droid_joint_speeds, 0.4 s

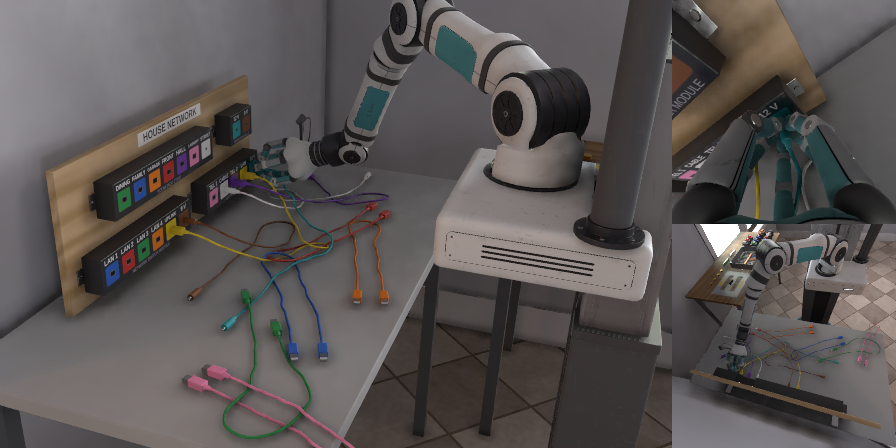R joints 45 71 78 120 49 29, 715 -420 66, 93 -1 -36, -36 1 -93, 7, tips 0 -9 144, 10 -3 147, 8 9 145, -8 10 146, -11 -2 146. Torso joints 731. Base. Camera -9 1154 707, 29 -86 -41, -94 -33 3

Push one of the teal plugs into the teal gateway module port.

[0.03, -0.03, 0.07, 0.01, 0.04, -0.04, 0.94, 0.000, -0.090, 0.056, 0.122, -0.038, 0.098, 0.068, 0.092, 0.090, -0.068, 0.093, 0.092, -0.118, -0.037, 0.097, 0.000, 0.001, 0.000, 0.002]
